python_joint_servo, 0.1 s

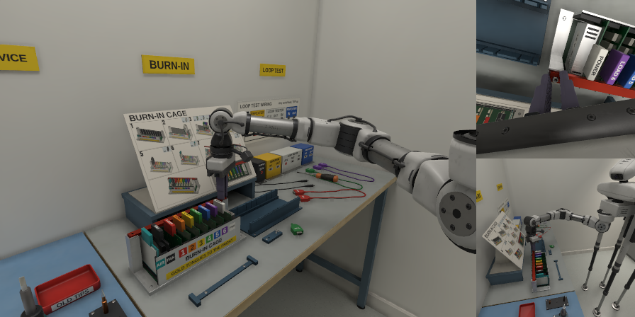R joints 43 94 -84 87 -86 96 -162, 805 3 980, 0 0 -100, -44 90 0, 14. Torso joints 655. Base. Camera 272 482 1311, 67 -68 -29, -71 -70 1
arm.servo_j([0.759, 1.640, -1.469, 1.525, -1.506, 1.676, -2.823])
arm.gripper.move(0.014)
torso.move(0.655)
base.move(0.000, 0.000, 0.000)

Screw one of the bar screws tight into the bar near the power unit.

arm.servo_j([0.759, 1.643, -1.467, 1.525, -1.504, 1.677, -2.817])
arm.gripper.move(0.000)
